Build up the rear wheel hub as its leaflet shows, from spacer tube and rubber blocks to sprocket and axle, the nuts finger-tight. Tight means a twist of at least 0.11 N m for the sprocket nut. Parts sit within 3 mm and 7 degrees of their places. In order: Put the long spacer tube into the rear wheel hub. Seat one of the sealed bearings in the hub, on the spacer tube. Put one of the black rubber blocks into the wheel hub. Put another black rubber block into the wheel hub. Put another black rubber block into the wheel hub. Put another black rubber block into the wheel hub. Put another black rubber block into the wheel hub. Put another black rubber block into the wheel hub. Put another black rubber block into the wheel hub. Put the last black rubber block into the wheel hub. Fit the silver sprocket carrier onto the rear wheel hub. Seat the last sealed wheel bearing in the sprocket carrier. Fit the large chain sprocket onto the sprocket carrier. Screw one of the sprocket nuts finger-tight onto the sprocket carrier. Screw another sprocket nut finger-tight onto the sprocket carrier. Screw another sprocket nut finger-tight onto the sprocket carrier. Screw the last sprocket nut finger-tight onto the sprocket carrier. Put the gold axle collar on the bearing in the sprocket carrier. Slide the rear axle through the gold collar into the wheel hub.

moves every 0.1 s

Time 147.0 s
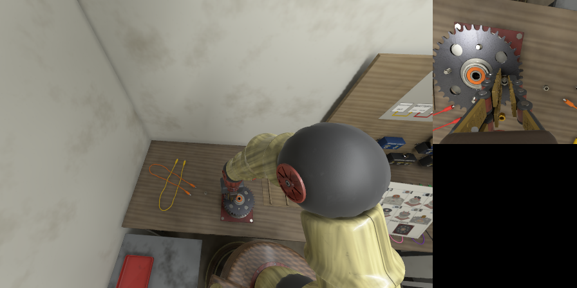C555 R517708320500600500401500490011e534546275

R500500499
hold
hold
R500500499500516500500
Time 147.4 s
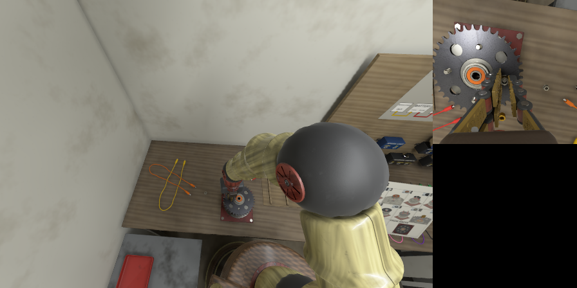C555 R517708321500600500400500492011e534546275

R500500499500533500500
R500500499500546500500
R500500499500554500500
R500500499500558500500
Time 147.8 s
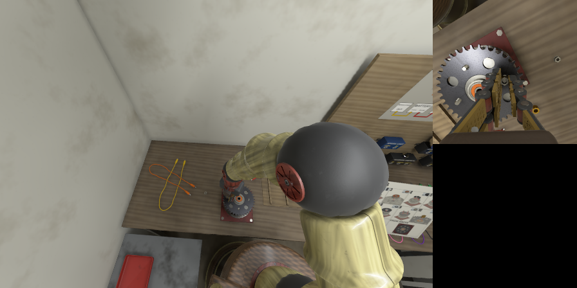C555 R517708321500600500419500559011e534546275

R500500498500559500500
R500500498500559499500
R500500498500559499500
R500499498500559500500
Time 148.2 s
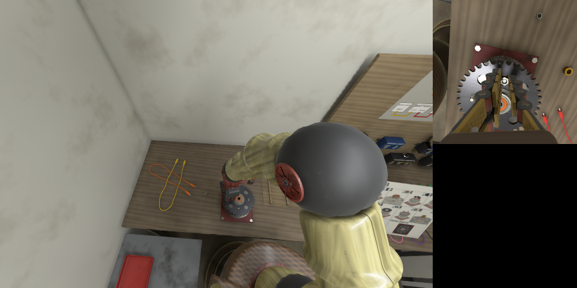C555 R517708321500600500494500600011e534547275

R500499498500559500500
R500499498500559500500
R500499498500559500500
R500499499500559500500
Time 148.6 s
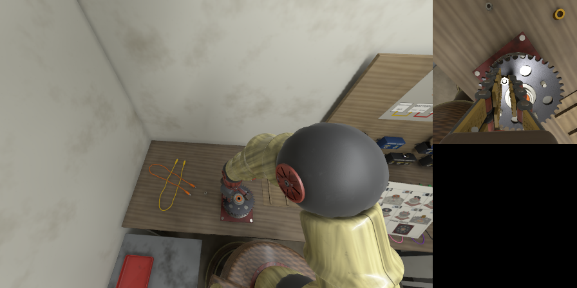C555 R517708321500600500573500569011e534546275

R500499499500558500500
R500499499500558500500
R500499499500559500500
R500499499500559500500
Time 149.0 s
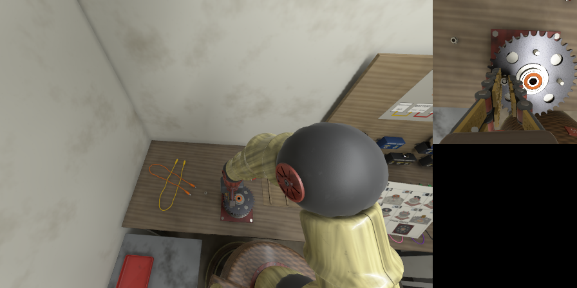C555 R517708321500600500599500489011e534547275

R500499499500559500500
R500499499500559500500
R500499499500559500500
R500499499500559500500
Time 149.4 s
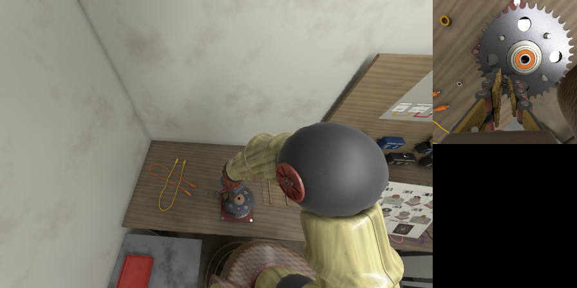C555 R517708321500600500555500417011e534547275

R500499499500559500500
R500499499500559499500
R500499500500558499500
R500499500500558500500
